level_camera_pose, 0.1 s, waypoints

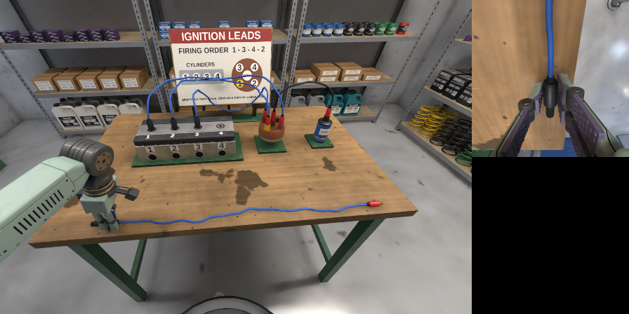R -357 515 308, -20 98 -2, 9 0 -100, 19. Base. Head -6 42. Camera 540, 0 66 75, 100 0 0
R411629327480598498509500400019 B500500500 E500500

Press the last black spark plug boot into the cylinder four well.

R411620327479598498510500400000 B500499500
